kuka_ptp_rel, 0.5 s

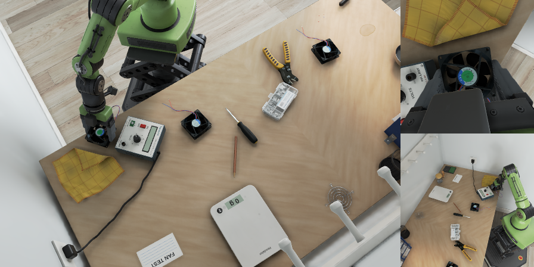R joints 89 51 -26 105 -22 6 1, -86 -474 48, -4 -34 -94, -99 13 0, 80. Torso joints 158. Camera 388 -874 1148, -11 39 -92, 98 20 -3

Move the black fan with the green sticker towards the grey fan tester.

PTP_REL {A1 0.48, A2 4.18, A3 0.91, A4 -1.64, A5 0.21, A6 -2.71, A7 0.60}
GRIP(73.7)
